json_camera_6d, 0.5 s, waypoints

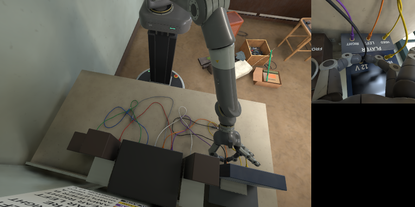R 341 279 702, 12 94 33, 98 -6 -20, 8, tips 0 -17 158, 30 125 157, 0 14 160, -30 125 157. Base. Camera 863, 0 -43 -90
{"arm": {"position": [0.341, 0.279, 0.702], "rotation": [0.171, -0.349, 0.921, 0.978, -0.055, -0.203], "gripper": 0.008, "thumb": [0.000, -0.017, 0.158], "index": [0.030, 0.125, 0.157], "middle": [0.000, 0.014, 0.160], "ring": [-0.030, 0.125, 0.157]}, "base": [0.000, 0.000, 0.000]}

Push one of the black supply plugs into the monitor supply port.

{"arm": {"position": [0.341, 0.279, 0.702], "rotation": [0.171, -0.349, 0.921, 0.978, -0.055, -0.203], "gripper": 0.000, "thumb": [0.000, -0.003, 0.150], "index": [0.030, 0.115, 0.164], "middle": [0.000, -0.007, 0.147], "ring": [-0.030, 0.115, 0.165]}, "base": [0.000, 0.000, 0.000]}
